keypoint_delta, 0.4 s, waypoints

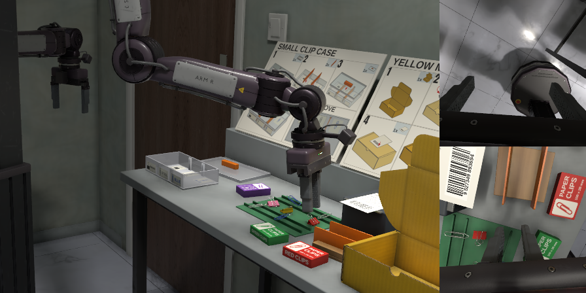R 202 400 1153, 10 99 -7, -56 0 -83, 25. L -452 342 1821, 0 100 0, 86 0 -50, 110. Base. Camera 1274, 1 24 97, 100 -4 0

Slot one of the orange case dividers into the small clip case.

R540502421507500483491500496 L500500500 B500500500
